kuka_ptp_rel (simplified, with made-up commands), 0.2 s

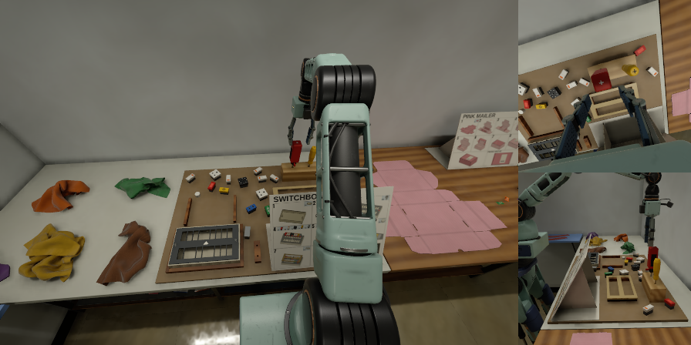R joints 7 49 -4 59 3 72 -10, 660 -98 273, 0 0 -100, -1 -100 0, 64. Torso joints 423. Base. Camera 0 129 780, 69 -5 -73, -8 -100 0

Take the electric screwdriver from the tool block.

PTP_REL {A1 -0.06, A2 1.22, A3 0.03, A4 -1.89, A5 0.01, A6 0.70, A7 0.16}
